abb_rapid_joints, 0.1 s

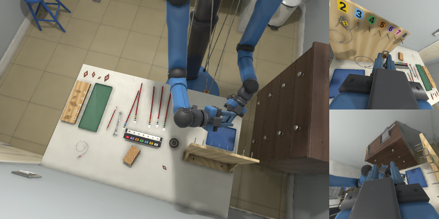R joints 4 39 90 75 -106 -19, 608 -47 1291, 2 93 -37, 82 -22 -52, 36. L joints -16 6 111 28 -55 -6, 595 -26 1130, 70 -61 -38, -52 -79 33, 14. Torso joints 794. Base. Camera 787 -345 2101, -29 3 -96, 10 99 0
T_ROB_R: MoveAbsJ [4.3,39.1,90.5,74.9,-106.1,-19.1], vmax, fine, tool0;
T_ROB_R: g_MoveTo 36.2;
T_ROB_L: MoveAbsJ [-16.3,6.2,111.2,28.5,-55.2,-6.5], vmax, fine, tool0;
T_ROB_L: g_MoveTo 13.8;
Set_torso [793.7];
Set_base [0.0,0.0,0.0];

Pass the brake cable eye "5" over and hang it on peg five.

T_ROB_R: MoveAbsJ [4.3,39.1,90.3,74.9,-106.0,-19.2], vmax, fine, tool0;
T_ROB_L: MoveAbsJ [-21.5,8.2,107.3,12.3,-50.6,4.1], vmax, fine, tool0;
T_ROB_L: g_MoveTo 7.9;
Set_base [0.0,0.1,0.0];
